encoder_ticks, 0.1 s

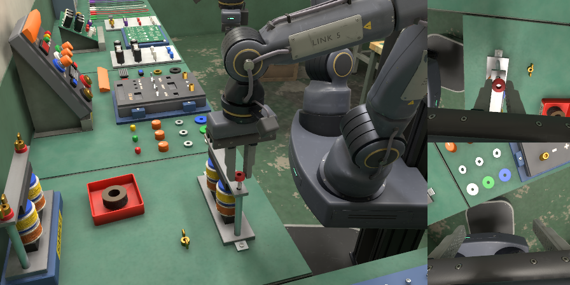R joints -26 9 7 98 -18 84 36, 360 -112 233, 0 0 -100, 0 -100 0, 110. L joints 6 -2 -4 106 -21 73 103, 346 341 172, 0 0 -100, 95 31 0, 21. Torso joints 397. Base. Camera 378 906 604, 2 -84 -55, -100 -2 0
1756,2151,2122,3166,1844,3006,2456,110,2121,2022,2005,3258,1810,2881,3224,21,397,0,0,2048

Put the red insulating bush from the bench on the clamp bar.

1755,2151,2122,3166,1844,3006,2456,110,2122,2019,2005,3263,1811,2879,3225,0,397,0,0,2048
